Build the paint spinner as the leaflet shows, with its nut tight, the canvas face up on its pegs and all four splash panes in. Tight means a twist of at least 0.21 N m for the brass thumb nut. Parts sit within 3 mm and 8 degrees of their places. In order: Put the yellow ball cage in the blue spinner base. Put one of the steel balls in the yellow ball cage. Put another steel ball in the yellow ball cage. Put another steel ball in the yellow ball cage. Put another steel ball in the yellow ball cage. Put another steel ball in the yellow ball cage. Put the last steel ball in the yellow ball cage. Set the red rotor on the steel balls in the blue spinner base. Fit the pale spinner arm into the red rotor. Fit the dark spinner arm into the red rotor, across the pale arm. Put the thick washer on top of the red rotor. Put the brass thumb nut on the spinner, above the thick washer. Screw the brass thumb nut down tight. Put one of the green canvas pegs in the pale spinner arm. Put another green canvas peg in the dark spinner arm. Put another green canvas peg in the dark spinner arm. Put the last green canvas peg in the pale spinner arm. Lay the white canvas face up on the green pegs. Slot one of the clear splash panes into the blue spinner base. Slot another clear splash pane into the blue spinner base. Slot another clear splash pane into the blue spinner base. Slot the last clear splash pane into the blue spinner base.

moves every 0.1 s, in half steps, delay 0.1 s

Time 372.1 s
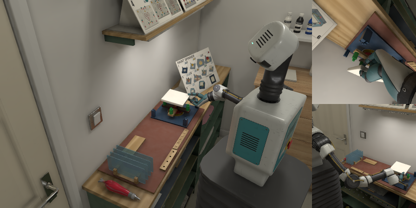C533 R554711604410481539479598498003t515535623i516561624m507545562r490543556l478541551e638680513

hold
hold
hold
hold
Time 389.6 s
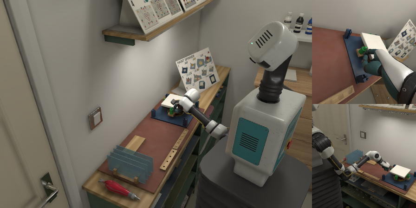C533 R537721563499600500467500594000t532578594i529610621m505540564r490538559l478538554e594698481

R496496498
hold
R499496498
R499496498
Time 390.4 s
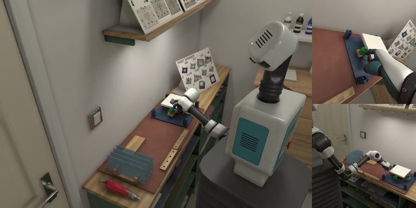C533 R536721563499600500467500594000t532578594i529610621m505540564r490538559l478538554e593697482

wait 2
R502496496
R505494493
hold
R503494498
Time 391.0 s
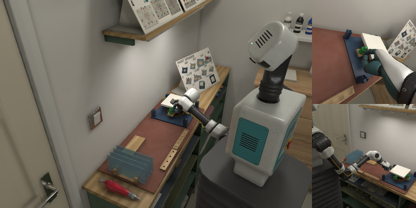C533 R537721563499600500467500594000t532578594i529610621m505540564r490538559l478538554e594698481

hold
hold
R500482497
R500466500
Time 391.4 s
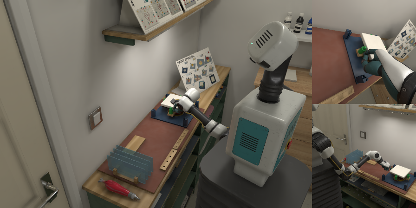C533 R537721563499600500467500594000t532578594i529610621m505540564r490538559l478538554e594698481

R503452510500502500500
R510450525500506500500
R522458551500510500500
R531468575499512498500
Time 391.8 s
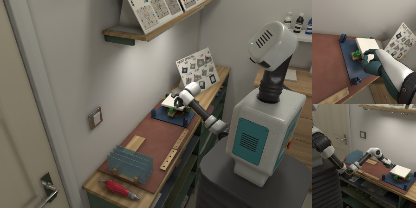C533 R539712567499600500470500595000t532578594i529609621m505540564r490538559l478538554e593696486

R537470588500514500500
R535472590500516500500
R534474582502516499500
R530474573503514500500
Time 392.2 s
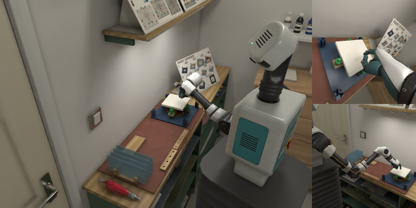C533 R546707586500600499480501598000t532578594i529609621m505540564r490538559l478538554e595689501

R526476566503512500500
R523478555500510500500
R520480548500510500500
R517484538502508499500
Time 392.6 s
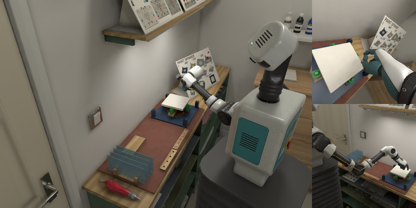C533 R551703600500600499488501599000t532578594i529609621m505540564r490538559l478538554e595681511

R512486528503506500500
R509490518
R506492508500502500500
hold
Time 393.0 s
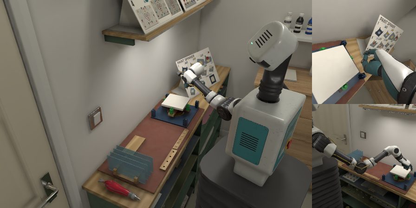C533 R554701606500600500492500600000t532578594i529609621m505540564r490538559l478538554e595677515

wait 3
R500496497
hold
hold
R495498484502498499500
R488502469502494499500
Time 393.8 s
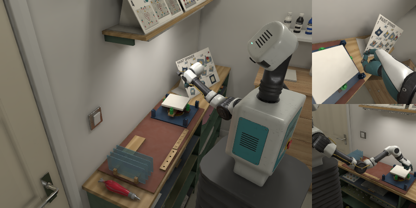C533 R554701606500600499493501600000t532578594i529609621m505540564r490538559l478538554e595676515

R482510448500492500500
R476512435500490500500
R472514423500488500500
R470516417500486500500
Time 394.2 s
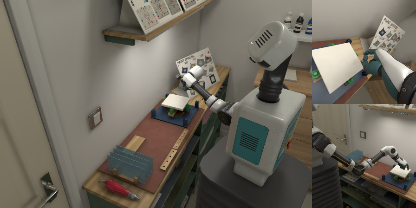C533 R550703597500600500487500599000t532578594i529609621m505540564r490538559l478538554e595682509

R469518415500484500500
R470516417500486500500
R472514425500488500500
R476512435498488501500
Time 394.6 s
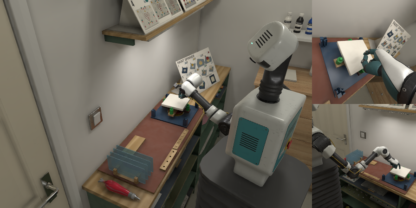C533 R544707580500600501477499597000t532578594i529609621m505540564r490538559l478538554e595691497

R478512441498490501500
R483510450500492500500
R484510457500492500500
R488510466499494498500
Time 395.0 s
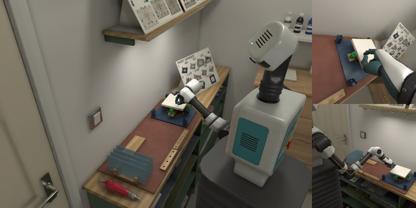C533 R540710568500600501470499595000t532578594i529609621m505540564r490538559l478538554e593695488

R493512478
R494514487500498500500
R498508494
hold
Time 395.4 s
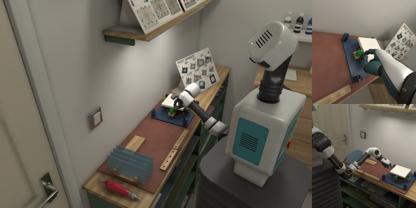C533 R538713563500600500467500594000t532578594i529609621m505540564r490538559l478538554e592697483

hold
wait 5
R500504497
R500514497
R500520497
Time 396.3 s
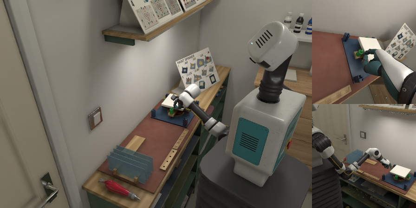C533 R538714563500600500467500594000t532578594i529609621m505540564r490538559l478538554e593697483

R500518497
R502516496
R500514497
R500510497
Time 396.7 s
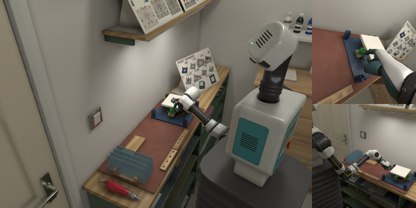C533 R538719563500600500467500594000t532578594i529609621m505540564r490538559l478538554e594698481

R499506496
R498502497
hold
R497496500
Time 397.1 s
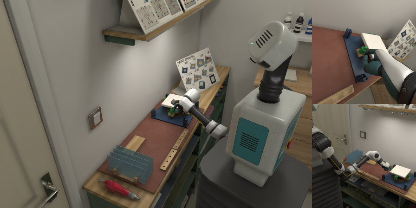C533 R538721563500600500467500594000t532578594i529609621m505540564r490538559l478538554e594698481

hold
R497496500
hold
R496496498
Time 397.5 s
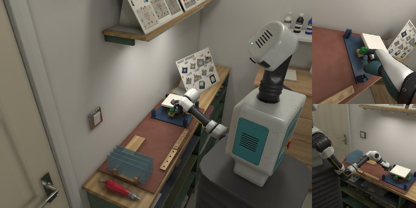C533 R537721563500600500467500594000t532578594i529609621m505540564r490538559l478538554e594698481

hold
hold
R499496498
R497496500
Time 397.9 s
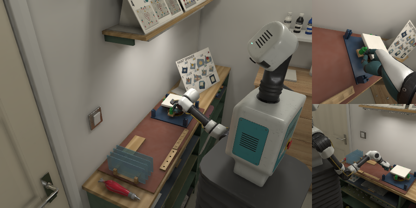C533 R537721563500600500467500594000t532578594i529609621m505540564r490538559l478538554e593698481

hold
hold
hold
hold
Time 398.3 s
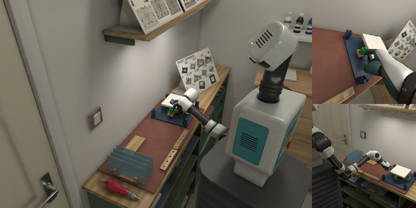C533 R536721563500600500467500594000t532578594i529609621m505540564r490538559l478538554e593697481

hold
R503496495
R505494493
R506494495
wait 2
